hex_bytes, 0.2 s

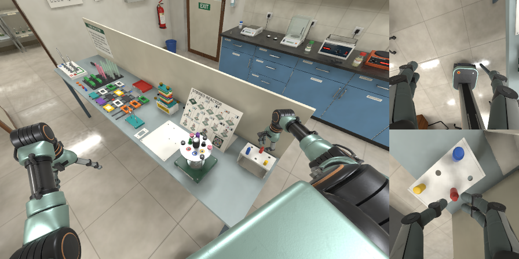R 393 724 540, -2 100 6, -24 -6 97, 24, tips 0 -21 145, 12 20 147, -12 20 147. L -459 586 293, 0 100 0, 87 0 49, 126, tips 0 75 145, 12 -74 147, -12 -74 147. Base. Head -29 47. Camera 908, 0 74 67, 100 0 0

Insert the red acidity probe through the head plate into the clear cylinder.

7FF7F88BD800800800CE7800800800800800800800800800800800800800800800000800800800800800800800800800800800800800800
